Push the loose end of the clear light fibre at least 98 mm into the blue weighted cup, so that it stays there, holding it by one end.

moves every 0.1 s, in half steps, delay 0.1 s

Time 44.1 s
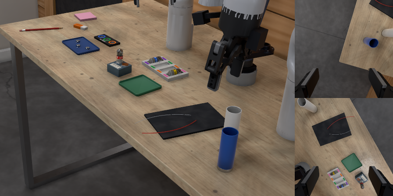C530 R507606561509599491401509494085e525518642 L540612463490599503561504579085e588512526

hold
L493504512502504499500
L479512530501512497500
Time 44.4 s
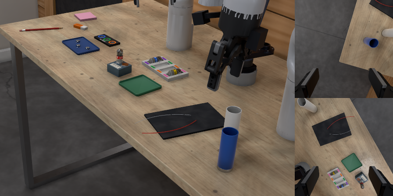C530 R506606561509599491401509494085e525518642 L540612463490599503561504579086e588512526

L461522552502520495500
L445528570505528491500
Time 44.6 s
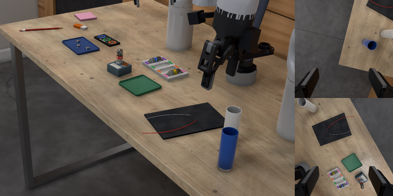C530 R506606561509599491401509494085e525518642 L537614468492600504566503575085e587512526

L439534582506534490500
L440536584507534492496
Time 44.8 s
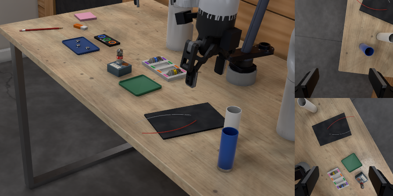C530 R507606561509599491401509494085e525518642 L530617477496600507574498567085e584513527

L443538580508534494500
L444538578508536494488
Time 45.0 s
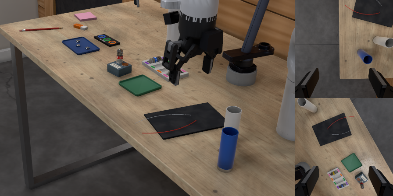C530 R507606561509599491401509494085e525518642 L524621486500600510582494557086e580514527

L447538574510536493500e441520506
L449538571511536495492e438522505
